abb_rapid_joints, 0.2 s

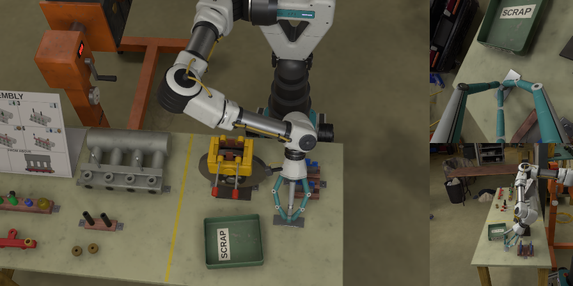R joints 105 13 -116 109 -125 71 106, 553 44 810, 57 1 -82, -82 -3 -57, 10, tips 0 -10 198, 11 4 199, -12 4 199. Torso joints 293. Camera 1211 54 2319, -50 -16 -85, -17 98 -8
MoveAbsJ [105.4,12.7,-115.8,109.2,-124.8,71.2,105.9], vmax, fine, tool0;
g_MoveTo 10.2;
Set_thumb [0.0,-10.4,198.2];
Set_index [11.0,4.4,198.5];
Set_middle [-11.6,4.1,198.6];
Set_torso [292.7];

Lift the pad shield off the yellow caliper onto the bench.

MoveAbsJ [105.3,12.8,-115.9,109.1,-124.8,71.1,105.8], vmax, fine, tool0;
g_MoveTo 11.1;
Set_thumb [0.0,-11.7,198.3];
Set_index [11.7,5.3,198.6];
Set_middle [-12.3,5.0,198.6];
